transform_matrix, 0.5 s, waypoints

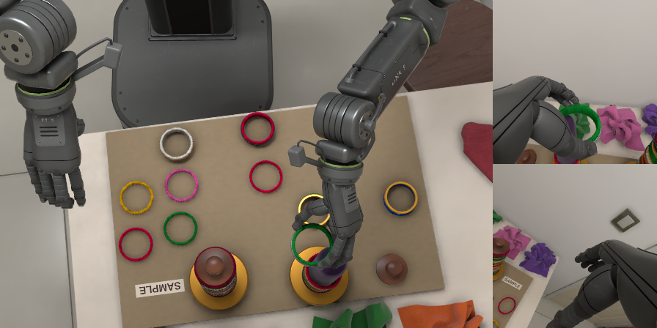R 563 -80 468, 0 0 -100, 100 0 0, 81, tips 13 -10 103, 18 89 104, 3 90 105, -11 90 102, -24 88 86. L 641 230 270, 39 -49 -78, -83 -56 -6, 57, tips 13 -7 105, 20 -76 106, 5 -78 105, -9 -35 48, -18 -35 44. Camera 802 122 1370, -25 1 -97, 2 100 1
right matrix: 0.000 1.000 -0.001 0.563 1.000 0.000 -0.002 -0.080 -0.002 -0.001 -1.000 0.468; gripper: 0.081; thumb: 0.013 -0.010 0.103; index: 0.018 0.089 0.104; middle: 0.003 0.090 0.105; ring: -0.011 0.090 0.102; little: -0.024 0.088 0.086
left matrix: 0.406 -0.828 0.386 0.641 -0.668 -0.557 -0.493 0.230 0.623 -0.057 -0.780 0.270; gripper: 0.057; thumb: 0.013 -0.007 0.105; index: 0.020 -0.076 0.106; middle: 0.005 -0.078 0.105; ring: -0.009 -0.035 0.048; little: -0.018 -0.035 0.044

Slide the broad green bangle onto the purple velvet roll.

right matrix: 0.001 1.000 0.000 0.563 1.000 -0.001 -0.001 -0.080 -0.001 0.000 -1.000 0.468
left matrix: 0.425 -0.808 0.409 0.663 -0.653 -0.586 -0.480 0.265 0.627 -0.063 -0.776 0.260; gripper: 0.043; thumb: 0.013 -0.013 0.105; middle: 0.005 -0.072 0.105
